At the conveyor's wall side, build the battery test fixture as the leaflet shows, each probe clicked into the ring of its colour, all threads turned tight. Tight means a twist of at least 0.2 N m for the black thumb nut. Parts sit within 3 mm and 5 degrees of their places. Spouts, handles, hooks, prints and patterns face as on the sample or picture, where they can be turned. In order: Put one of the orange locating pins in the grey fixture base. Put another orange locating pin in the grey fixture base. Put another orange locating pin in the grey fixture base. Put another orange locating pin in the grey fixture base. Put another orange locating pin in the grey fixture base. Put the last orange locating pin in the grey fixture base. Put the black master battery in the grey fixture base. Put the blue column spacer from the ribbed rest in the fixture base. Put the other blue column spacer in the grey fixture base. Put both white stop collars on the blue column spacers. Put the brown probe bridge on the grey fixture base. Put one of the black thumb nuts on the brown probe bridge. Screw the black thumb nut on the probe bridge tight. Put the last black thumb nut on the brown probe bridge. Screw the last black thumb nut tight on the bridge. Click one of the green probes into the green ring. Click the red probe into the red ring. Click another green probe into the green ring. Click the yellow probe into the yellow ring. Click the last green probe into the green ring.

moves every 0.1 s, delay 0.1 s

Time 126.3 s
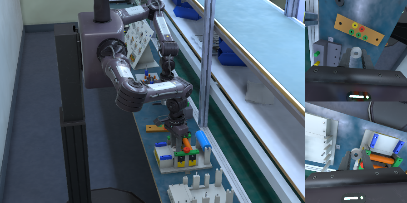C529 R526782646500600500448500585027e485689588 L519786753500600500407500464027e504684813

B500573500
B500573500
B501573500
B501573500
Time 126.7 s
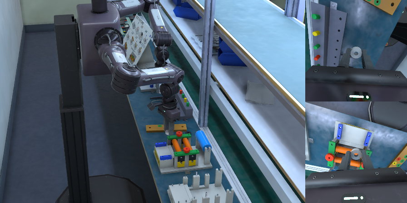C529 R520782678500600500448500585027e478689619 L513786784500600500407500464027e497684844

B501572500
B500571500
B500570500
B500569500
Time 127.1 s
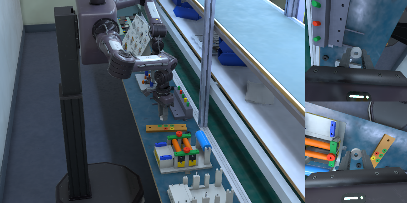C529 R514782709500600500448500585027e472689651 L507786816500600500407500464027e491684876

B501567500
B501564500
B500561499
B500558499
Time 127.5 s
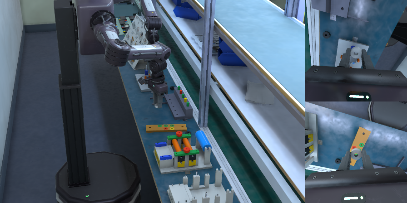C529 R508782738500600500448500585027e466689680 L501786845500600500407500464027e485684905

B501555500
B501551500
B500547500
B500543500
